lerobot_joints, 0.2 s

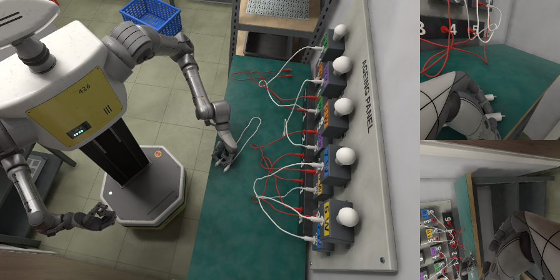R joints -41 12 4 125 97 -64 50, 264 -158 868, 14 94 32, 70 13 -70, 10, tips 17 32 122, 18 70 123, 7 47 80, -11 43 71. L joints -24 44 -15 123 44 -31 41, 402 295 804, 10 -66 -74, -99 -15 0, 0, tips 18 -38 121, 19 -61 123, 7 -47 74, -11 -43 66. Torso joints 796. Base. Camera 693 -6 1868, -34 29 -90, 69 72 -2
{"right_j1.pos": -40.8, "right_j2.pos": 12.1, "right_j3.pos": 3.8, "right_j4.pos": 125.3, "right_j5.pos": 96.8, "right_j6.pos": -64.4, "right_j7.pos": 49.9, "right_grip.pos": 10, "right_thumb_x.pos": 16.6, "right_thumb_y.pos": 31.8, "right_thumb_z.pos": 122.2, "right_index_x.pos": 18.0, "right_index_y.pos": 69.9, "right_index_z.pos": 123.2, "right_middle_x.pos": 6.8, "right_middle_y.pos": 46.9, "right_middle_z.pos": 79.9, "right_ring_x.pos": -10.6, "right_ring_y.pos": 43.4, "right_ring_z.pos": 71.2, "left_j1.pos": -24.2, "left_j2.pos": 43.8, "left_j3.pos": -15.2, "left_j4.pos": 122.9, "left_j5.pos": 44.5, "left_j6.pos": -30.8, "left_j7.pos": 40.9, "left_grip.pos": 0, "left_thumb_x.pos": 17.6, "left_thumb_y.pos": -37.8, "left_thumb_z.pos": 121.4, "left_index_x.pos": 19.1, "left_index_y.pos": -60.6, "left_index_z.pos": 123.1, "left_middle_x.pos": 7.1, "left_middle_y.pos": -47.1, "left_middle_z.pos": 74.0, "left_ring_x.pos": -10.9, "left_ring_y.pos": -43.5, "left_ring_z.pos": 65.7, "t1.pos": 796.1, "forward.pos": 0.0, "left.pos": 0.0, "turn_left.pos": 0.0}

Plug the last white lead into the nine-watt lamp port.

{"right_j1.pos": -40.8, "right_j2.pos": 12.1, "right_j3.pos": 3.8, "right_j4.pos": 125.4, "right_j5.pos": 96.7, "right_j6.pos": -64.4, "right_j7.pos": 49.9, "right_grip.pos": 10, "right_thumb_x.pos": 16.8, "right_thumb_y.pos": 32.0, "right_thumb_z.pos": 122.2, "right_index_x.pos": 17.9, "right_index_y.pos": 69.6, "right_index_z.pos": 123.1, "right_middle_x.pos": 6.6, "right_middle_y.pos": 46.9, "right_middle_z.pos": 79.6, "right_ring_x.pos": -10.6, "right_ring_y.pos": 43.9, "right_ring_z.pos": 71.2, "left_j1.pos": -24.2, "left_j2.pos": 43.8, "left_j3.pos": -15.2, "left_j4.pos": 122.8, "left_j5.pos": 44.6, "left_j6.pos": -30.7, "left_j7.pos": 40.9, "left_grip.pos": 0, "left_thumb_x.pos": 18.4, "left_thumb_y.pos": -49.5, "left_thumb_z.pos": 117.7, "left_index_x.pos": 20.8, "left_index_y.pos": -49.5, "left_index_z.pos": 117.7, "left_middle_x.pos": 7.1, "left_middle_y.pos": -47.1, "left_middle_z.pos": 70.6, "left_ring_x.pos": -10.9, "left_ring_y.pos": -44.5, "left_ring_z.pos": 63.2, "t1.pos": 795.9, "forward.pos": 0.0, "left.pos": 0.0, "turn_left.pos": 0.0}
